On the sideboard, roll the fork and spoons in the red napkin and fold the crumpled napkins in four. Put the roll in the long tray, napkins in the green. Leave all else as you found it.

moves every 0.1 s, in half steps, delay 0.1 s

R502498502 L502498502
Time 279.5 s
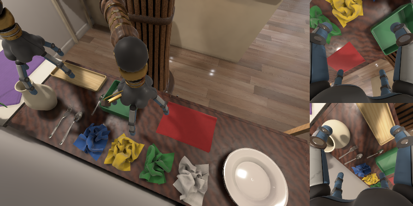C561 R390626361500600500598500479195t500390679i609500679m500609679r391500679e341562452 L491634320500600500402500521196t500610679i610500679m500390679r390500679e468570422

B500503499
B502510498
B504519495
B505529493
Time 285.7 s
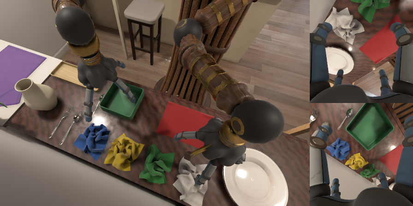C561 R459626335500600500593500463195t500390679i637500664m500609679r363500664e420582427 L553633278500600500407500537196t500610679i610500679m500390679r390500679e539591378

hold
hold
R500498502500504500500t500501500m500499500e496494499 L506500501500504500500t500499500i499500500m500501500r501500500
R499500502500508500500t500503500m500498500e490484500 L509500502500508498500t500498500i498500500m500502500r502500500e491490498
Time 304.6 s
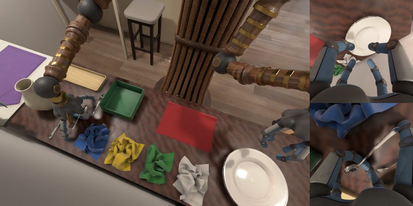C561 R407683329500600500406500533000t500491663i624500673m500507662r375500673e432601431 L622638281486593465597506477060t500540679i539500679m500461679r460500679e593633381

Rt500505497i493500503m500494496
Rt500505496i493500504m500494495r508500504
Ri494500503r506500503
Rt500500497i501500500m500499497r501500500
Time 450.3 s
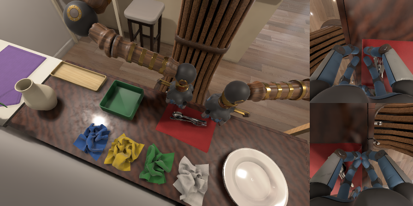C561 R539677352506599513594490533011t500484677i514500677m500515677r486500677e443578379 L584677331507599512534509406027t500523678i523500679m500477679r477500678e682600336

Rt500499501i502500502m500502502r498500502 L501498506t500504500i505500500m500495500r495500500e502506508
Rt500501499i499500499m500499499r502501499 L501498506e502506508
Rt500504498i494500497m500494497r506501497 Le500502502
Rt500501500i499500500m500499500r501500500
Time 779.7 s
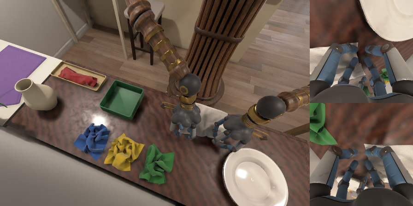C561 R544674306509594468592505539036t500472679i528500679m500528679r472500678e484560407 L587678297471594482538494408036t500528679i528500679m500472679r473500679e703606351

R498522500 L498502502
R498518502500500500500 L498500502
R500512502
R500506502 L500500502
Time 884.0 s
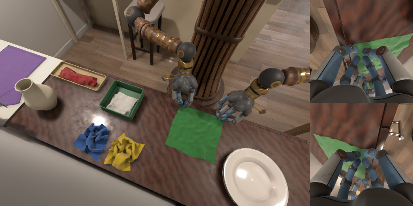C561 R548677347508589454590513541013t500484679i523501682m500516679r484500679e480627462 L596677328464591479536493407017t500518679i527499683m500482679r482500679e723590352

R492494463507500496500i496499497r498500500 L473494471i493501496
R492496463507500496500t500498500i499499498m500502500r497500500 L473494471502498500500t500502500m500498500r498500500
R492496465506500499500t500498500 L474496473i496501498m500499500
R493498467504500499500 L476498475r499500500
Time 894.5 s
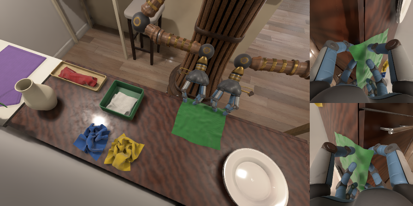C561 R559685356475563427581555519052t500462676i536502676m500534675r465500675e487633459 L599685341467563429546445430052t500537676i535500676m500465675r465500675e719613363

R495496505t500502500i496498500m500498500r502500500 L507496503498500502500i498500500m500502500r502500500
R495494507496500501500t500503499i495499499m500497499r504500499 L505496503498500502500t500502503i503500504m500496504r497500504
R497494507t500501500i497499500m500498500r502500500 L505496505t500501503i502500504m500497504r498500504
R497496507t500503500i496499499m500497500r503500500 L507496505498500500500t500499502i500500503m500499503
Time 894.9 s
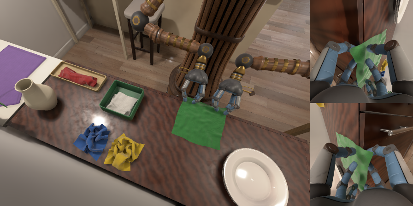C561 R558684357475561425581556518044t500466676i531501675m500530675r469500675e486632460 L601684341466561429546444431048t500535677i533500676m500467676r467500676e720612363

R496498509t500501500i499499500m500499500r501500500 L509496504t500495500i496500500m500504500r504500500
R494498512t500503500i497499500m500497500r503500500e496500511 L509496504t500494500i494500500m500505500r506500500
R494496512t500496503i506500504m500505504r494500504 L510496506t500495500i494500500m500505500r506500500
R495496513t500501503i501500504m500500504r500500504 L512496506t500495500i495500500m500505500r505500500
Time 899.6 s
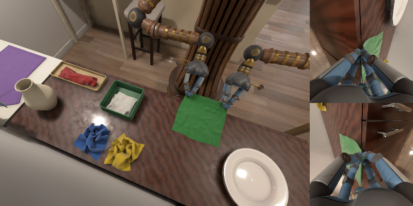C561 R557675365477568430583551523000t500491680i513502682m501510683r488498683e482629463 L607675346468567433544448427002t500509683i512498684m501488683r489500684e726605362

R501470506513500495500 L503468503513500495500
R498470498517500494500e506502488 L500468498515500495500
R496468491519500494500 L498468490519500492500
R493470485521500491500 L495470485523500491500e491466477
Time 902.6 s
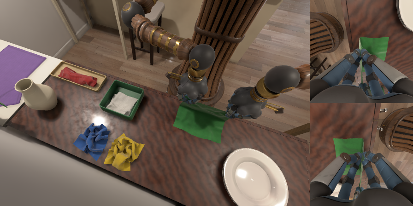C561 R548657343506600501590494542000t500491680i513502682m501510683r488498683e482602425 L598656323496600504536505407001t500510683i511498684m500489683r488501684e703577340

R493510485511500495500 L493510485511500495500
R489512480513500495500 L491514479513500495500
R488514476515500495500 L489514478515500495500
R488514474517498494500 L487514476517500494500
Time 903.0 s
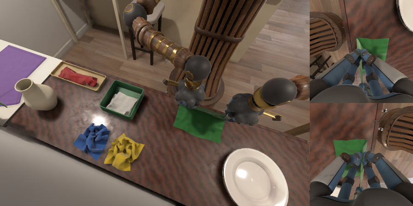C561 R546660339509599511590487542000t500490680i513502682m501510682r488498683e485601421 L596659319500599514536513408001t500510683i511498684m500489683r488501684e697579339

R487514476517498492500 L488516476517498492500
R488516476515500493500 L488516476517498492500
R488516476515500495500 L487516476515500495500
R488516476515500495500 L489516478513500495500
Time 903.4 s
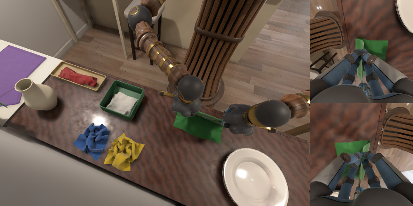C561 R544663333515596524589476540000t500490680i513502682m501510682r488498683e491599413 L593663314505596528538524411001t500510683i511498684m500489683r488501684e686581338

R491518477513500495500t500512494 L489518480513500493500
R491520479508498498500 L489520480509500494500
R489520480504498499500 L489520480503500497500
R489520480504500499500 L492520481502498500500e452504498
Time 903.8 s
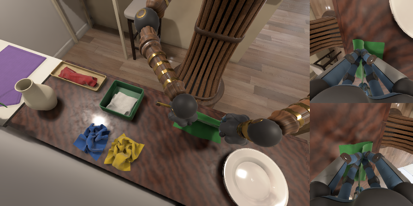C561 R542667328518593533587470538000t500491680i513502682m501510682r488498683e498597406 L591667309509593536539530413001t500510683i511498684m500489683r488501684e674583337

R492520481504500499500 L492522481504498499500
R492522481502500500500 L492522481503500497500
R492522481502500500500 L492520483503500497500
R492520483504500499500 L493518485
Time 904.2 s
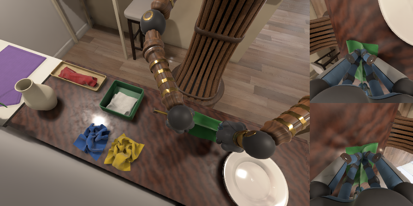C561 R539673323519591536587467537000t500491680i513502682m501510682r488498683e505596401 L589673304510591540540533415001t500510683i511498684m500489683r488501684e665584338

R495518487 L493516487502500500500
R496512491500498500500 L496514491
R496508493500498500500 L497510495500500500500
R497504497500500500500 L497504497
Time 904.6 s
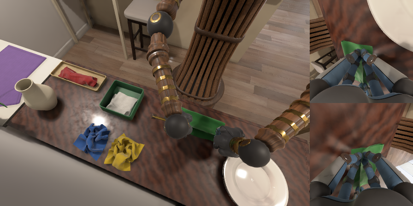C561 R538677320520590539586465537000t500491680i513502682m501510682r488498683e512594396 L588677301510590542541535415001t500510684i511498684m500489683r488501684e657586339

R500502500 L500500498500500498500
hold
L500498502500500500500
hold
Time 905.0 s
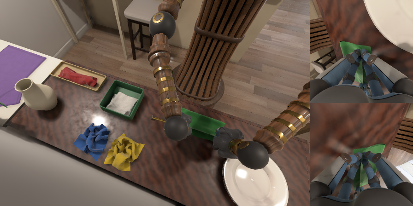C561 R538678319520590539586465537000t500491680i513502682m501510682r488498683e515594394 L587677300511590542541535416001t500510684i511498684m500489683r488501684e654586340

hold
hold
L501498504
hold
R501496506
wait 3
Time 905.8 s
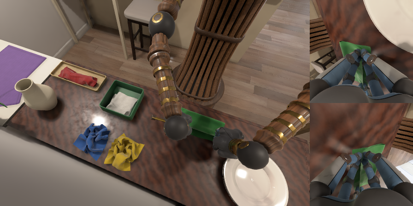C561 R538678319520590539586465537000t500491680i513502682m501510682r488498683e514594395 L587677300510590542541535416001t500510684i511498684m500489683r488501684e654586340

R501498504t500509494i484498490m499484491r518502490 Lt500485493i480502490m500517491r520499490
Rt500501496i494498494m499495494r507502493 Lt500495496i493502495m500506494r508499494
Rt500489500i505498497m499510499r494502496 Lt500507496i506502496m500493496r495499495
Rt500488500i509499498m500515500r486502500 Lt500511496i510502496m500485500r494499494
Rt500488500i509499499m500512498r490502498 Lt500510496i515502497m499488498r487498496
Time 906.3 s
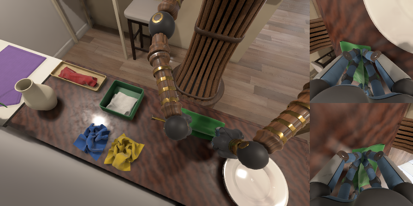C561 R538678319520590539586465537009t500485679i514500679m500514680r485499679e514594395 L587677300510590542541535416007t500513681i513499682m501487679r487501681e654586340

Rt500495499m500506498r494500499 Lt500508498i509501497r490499498
Rt500499500i502500501r500500499 Lt500503499i503500499m500499499r495500500
Rt500501500m500499500r501500500 Lt500501500i499500500
R500498502t500502499i497500498m500497498r504500498 L500498502r501500501
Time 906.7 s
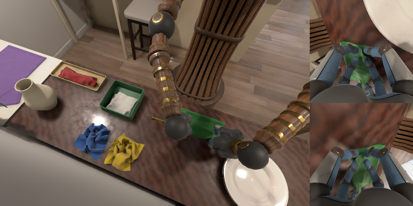C561 R538678319520590539586465537025t500477679i522500679m500522679r477500679e514594395 L587677300511590542541535416026t500523678i523500678m500477679r477500678e654586340

Rt500506498i492500496m500491497r509500496 Li499500500m500501500
Rt500506497i491500495m500491496r509500495 Lt500499500
Rt500505498i493500497m500492497r507500497
R498498502t500496502i506500503m500506503r494500503 L500496502
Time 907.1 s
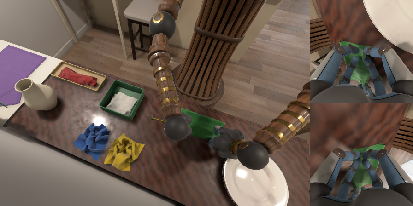C561 R538678319520590539586465537011t500483676i514500675m500514675r486500675e515594395 L587677300511590542541535416024t500522679i522500679m500478679r478500679e654586340

R498498500m500509504r491500504 L500496500
R500496500498500500500r492500504 L497496497496500501500
R500496498497500503500m500503501 L497496495495500503500
R497496495495500503500r499500500 L496496491493500504500
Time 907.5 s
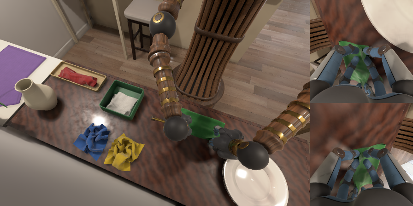C561 R537678318519590538586466537023t500479679i521500678m500522679r478500679e515594394 L587677299510591541541534415024t500521679i522500679m500478679r478500679e654586340

R494496491492500502500 L495496489491500504500
R493496489490500502500 L495494489491500504500
R496496491491500504500 L495494489491500504500
R496494491491500504500e499490496 L496490491491500504500
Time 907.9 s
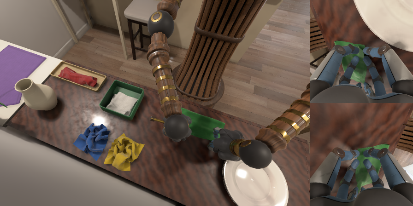C561 R536677315517593533587470539024t500478679i521500679m500522679r478500679e513593395 L585677295507593535539529413024t500521679i522500679m500478679r478500679e656585339

R496490493491500504500 L497486495491500504500
R497486495493500504500 L497482497493500504500
R500486498494500501500 L500482498492498502500e503486495
R500484500494500501500 L500482500494500501500
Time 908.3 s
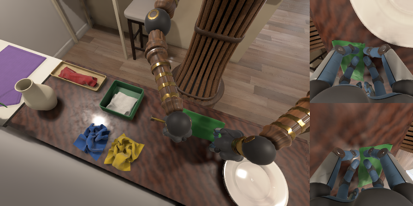C561 R535675312515595527588475541024t500478679i521500679m500522679r478500679e510592396 L584674293505596529539525411024t500521679i522500679m500478679r478500679e660584338

R498484500494500501500 L500482500495500503500
R498484500494500501500 L500486500
R500486500494500501500 L502492500498500500500
R500488502 L500496502
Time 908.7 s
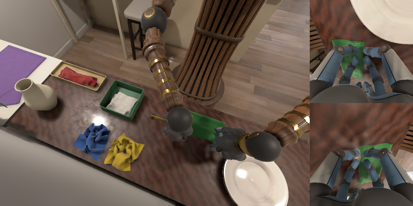C561 R535672312513596523588478542024t500478679i521500679m500522679r478500679e506592398 L584671293503597525539522411024t500521679i522500679m500478679r478500679e664581337

R498492502
hold
hold
hold
R505498503498506502500t500498500i502500500m500501500r499500500 L507492505495500505500t500501500
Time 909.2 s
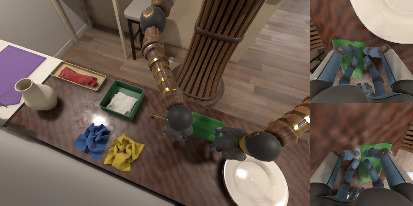C561 R535671311513597522588478542024t500478679i521500679m500522679r478500679e505591399 L584671292504597525539522410024t500521679i522500679m500478679r478500679e664581337

R510496506497512505500t500497500i503500500m500503500r497500500 L518486506492498510500t500502500i501500500m500499500r498500500
R514496507497518505500t500496500i504500500m500504500r496500500 L531478510489498515500
R518496506495524505500r497500500 L538472512485498518500t500502500i502500500m500498500r498500500
R518496508495526505500t500496500i505500500m500504500r496500500 L541470511484496520500m500498500
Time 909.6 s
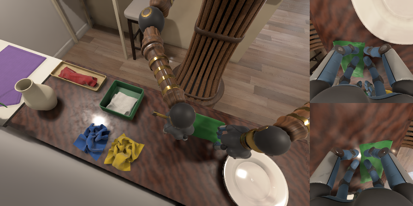C561 R536671312512597520591481536027t500476679i523500678m500523679r476500678e503593400 L587669293499598521538520410026t500523679i522500679m500478679r478500679e676581337

R516496509497524505500i503500500e495504503 L540474514486496521500t500502500i502500500m500497500r498500500e599506519
R516498507497524507500t500495500i505500500m500505500r495500500 L537478520486498520500i502500500
R516498507495526507500t500497500i503500500m500503500r497500500 L537484527488500519500t500502500i502500500m500498500r498500500
R516498507495526505500t500495500i505500500m500506500r495500500 L536490531489502517500i502500500
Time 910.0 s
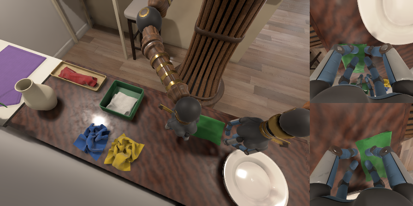C561 R540671313511598515597486518036t500472679i528500678m500527679r472500678e501594403 L595663295483598508538514409030t500525679i524500679m500475679r476500679e700581341

R516496507497524505500t500498500m500503500 L533492536491502514500t500502500i502500500m500498500r498500500
R516496509497524505500t500495500i506500500m500506500r494500500 L531494538491502514500
R516498509495524505500t500497500i503500500m500503500r497500500 L531496538491502514500t500502500i502500500m500498500r498500500e566522539
R516498507495524505500t500494500i506500500m500506500r494500500 L531496536489502515500e563520541
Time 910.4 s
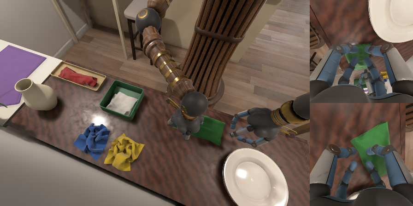C561 R544670314509599509600492497047t500467679i533500678m500533679r467500678e500597405 L603661303470595499535510407035t500527679i527500679m500473679r473500679e718587349

R516498507495526507500t500497500i503500500m500503500r497500500 L531496536489502515500t500502500i502500500m500498500r498500500e561524546
R516498507497526507500t500495500i506500500m500506500r494500500 L531496538491502514500r498500500
R516498509497524505500t500497500i503500500m500503500r497500500 L531496538491502514500t500502500i502500500m500498500r498500500
R516496507495524505500t500495500i506500500m500506500r494500500 L531494536491502514500r498500500
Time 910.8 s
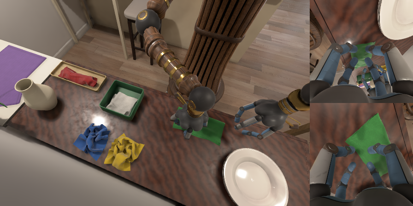C561 R547670314505600505598496479056t500462679i538500678m500538679r462500678e499599406 L609660309461592492533506406038t500529679i528500679m500472679r472500679e734592360

R516498507495524505500t500497500i503500500m500503500r497500500e505502497 L531496536491502514500i502500500m500498500r498500500
R516498507497524505500t500495500i506500500m500506500r494500500 L526496533490502512500
R514498507497524505500t500497500i503500500m500503500r497500500 L521496528492502510500
R516502507498524502500t500494500i506500500m500506500r494500500 L515498521495502507500
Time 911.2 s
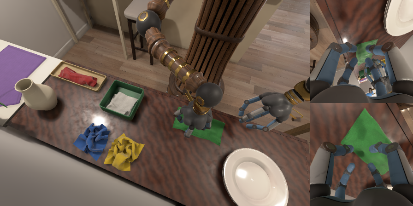C561 R551670315501600501591499459068t500456679i544500678m500544679r456500678e500601407 L616659317450585485531502405042t500531679i531500679m500469679r469500679e746598373

R515504505500524500500t500497500i503500500m500503500r497500500 L507498513
R515506505500524500500t500494500i506500500m500506500r494500500 L503498505500500502500
R516506507500524500500t500497500i503500500m500503500r497500500
R516504509500522500500t500495500i506500500m500506500r494500500
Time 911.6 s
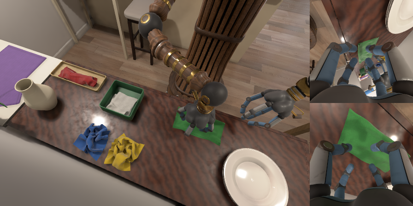C561 R555671316500600500582500442079t500450679i549500678m500549679r451500678e502603407 L619659320446583484530501405042t500531679i531500679m500469679r469500679e750600379

R516504507500522500500t500498500i503500500m500503500r497500500 L499498504
R516504507500524500500t500495500i506500500m500506500r494500500
R516504507500524500500t500497500i503500500m500503500r497500500
R516506507500522500500t500494500i506500500m500506500r494500500e512506497
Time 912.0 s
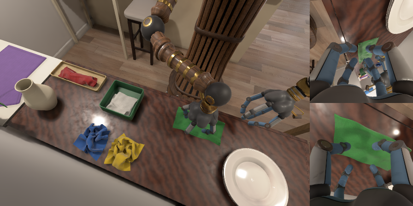C561 R559673317500600500570501428089t500446679i554500679m500554679r446500678e505606407 L619659320446583484531501405042t500531679i531500679m500469679r469500679e750600379

R516506507498524500500t500498500i503500500m500503500r498500500e512506497
R516504507498524500500t500494500i506500500m500506500r494500500
R516504507500522498500t500497500i503500500m500503500r497500500
R516506507500522498500t500494500i506500500m500506500r494500500
